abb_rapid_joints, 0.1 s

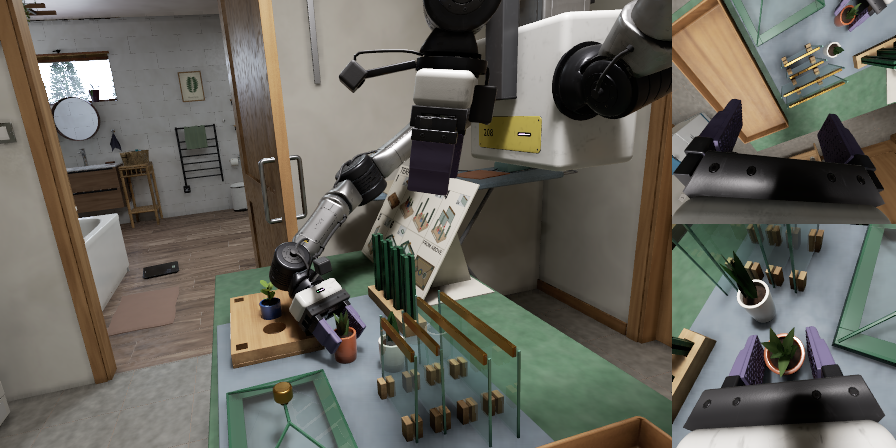R joints 60 -3 -87 43 -55 64 -95, 515 151 63, -41 71 -57, 87 50 0, 51. L joints -19 135 6 116 -55 49 -9, 448 380 373, 14 -8 -99, -57 -82 -2, 94. Torso joints 420. Camera 659 798 450, -21 -94 -26, -97 24 -9
T_ROB_R: MoveAbsJ [60.3,-2.7,-86.8,43.5,-55.2,64.2,-94.7], vmax, fine, tool0;
T_ROB_R: g_MoveTo 51.2;
T_ROB_L: MoveAbsJ [-19.0,135.0,5.8,116.3,-54.8,49.2,-8.6], vmax, fine, tool0;
T_ROB_L: g_MoveTo 94.0;
Set_torso [419.7];

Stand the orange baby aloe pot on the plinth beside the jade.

T_ROB_R: g_MoveTo 15.7;
